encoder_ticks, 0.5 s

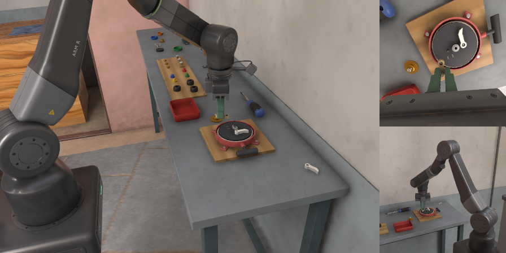R joints -27 42 83 0 55 -136, 550 180 80, 0 0 -100, -29 -96 0, 9. Torso joints 470. Base. Camera 309 -584 542, 15 83 -53, 97 -22 -6
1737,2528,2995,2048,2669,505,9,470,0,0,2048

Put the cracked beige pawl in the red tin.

1580,2537,2994,2048,2661,987,6,470,0,0,2048
